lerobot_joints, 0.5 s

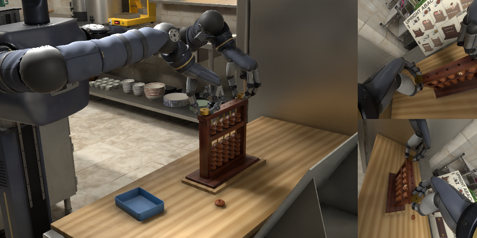R joints 101 22 -90 94 82 -61 31, 550 46 231, 0 -1 -100, 69 72 -1, 19, tips 16 29 124, 25 63 126, 5 64 125, -10 41 57, -22 41 52. L joints 82 50 -66 105 62 -83 47, 589 216 230, 0 0 -100, -100 7 0, 19, tips 15 -30 124, 24 -64 125, 6 -65 125, -10 -41 57, -22 -41 51. Torso joints 647. Base. Camera 1025 -986 614, -44 83 -34, 89 46 -3
{"right_j1.pos": 100.9, "right_j2.pos": 21.7, "right_j3.pos": -90.3, "right_j4.pos": 94.3, "right_j5.pos": 82.3, "right_j6.pos": -60.6, "right_j7.pos": 30.7, "right_grip.pos": 20, "right_thumb_x.pos": 15.9, "right_thumb_y.pos": 29.2, "right_thumb_z.pos": 123.8, "right_index_x.pos": 24.6, "right_index_y.pos": 63.1, "right_index_z.pos": 125.7, "right_middle_x.pos": 5.4, "right_middle_y.pos": 64.1, "right_middle_z.pos": 124.9, "right_ring_x.pos": -9.7, "right_ring_y.pos": 41.5, "right_ring_z.pos": 56.9, "right_little_x.pos": -21.8, "right_little_y.pos": 41.1, "right_little_z.pos": 51.7, "left_j1.pos": 82.3, "left_j2.pos": 49.7, "left_j3.pos": -66.0, "left_j4.pos": 104.7, "left_j5.pos": 62.1, "left_j6.pos": -83.5, "left_j7.pos": 47.0, "left_grip.pos": 20, "left_thumb_x.pos": 15.3, "left_thumb_y.pos": -30.3, "left_thumb_z.pos": 124.0, "left_index_x.pos": 24.3, "left_index_y.pos": -64.2, "left_index_z.pos": 124.7, "left_middle_x.pos": 6.4, "left_middle_y.pos": -65.4, "left_middle_z.pos": 124.8, "left_ring_x.pos": -9.7, "left_ring_y.pos": -41.2, "left_ring_z.pos": 56.8, "left_little_x.pos": -21.8, "left_little_y.pos": -41.5, "left_little_z.pos": 51.4, "t1.pos": 647.5, "forward.pos": 0.0, "left.pos": 0.0, "turn_left.pos": 0.0}

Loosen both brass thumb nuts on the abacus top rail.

{"right_j1.pos": 90.8, "right_j2.pos": 14.9, "right_j3.pos": -76.6, "right_j4.pos": 70.2, "right_j5.pos": 111.6, "right_j6.pos": -76.5, "right_j7.pos": -44.2, "right_grip.pos": 5, "right_thumb_x.pos": 15.9, "right_thumb_y.pos": 48.3, "right_thumb_z.pos": 117.8, "right_index_x.pos": 21.6, "right_index_y.pos": 51.1, "right_index_z.pos": 121.7, "right_middle_x.pos": 5.8, "right_middle_y.pos": 54.8, "right_middle_z.pos": 121.4, "right_ring_x.pos": -10.2, "right_ring_y.pos": 42.4, "right_ring_z.pos": 56.1, "right_little_x.pos": -21.6, "right_little_y.pos": 41.6, "right_little_z.pos": 51.3, "left_j1.pos": 89.6, "left_j2.pos": 35.5, "left_j3.pos": -75.9, "left_j4.pos": 96.7, "left_j5.pos": 53.9, "left_j6.pos": -113.4, "left_j7.pos": 98.2, "left_grip.pos": 5, "left_thumb_x.pos": 18.4, "left_thumb_y.pos": -50.0, "left_thumb_z.pos": 117.7, "left_index_x.pos": 22.6, "left_index_y.pos": -55.2, "left_index_z.pos": 121.9, "left_middle_x.pos": 6.0, "left_middle_y.pos": -54.6, "left_middle_z.pos": 120.7, "left_ring_x.pos": -10.7, "left_ring_y.pos": -42.2, "left_ring_z.pos": 55.8, "left_little_x.pos": -21.2, "left_little_y.pos": -40.7, "left_little_z.pos": 52.1, "t1.pos": 647.2, "forward.pos": 0.0, "left.pos": 0.0, "turn_left.pos": 0.0}
